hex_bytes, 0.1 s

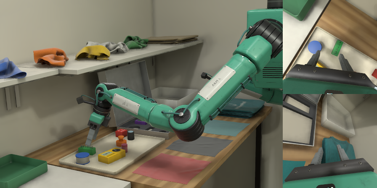R 323 478 2052, -35 59 73, 26 -69 68, 49. L -221 508 1511, -37 93 7, 17 -1 99, 66. Base. Camera 585, -1 21 98, 100 4 0

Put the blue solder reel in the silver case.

8008008008008008008E682D74784080B7F87D6677800800800
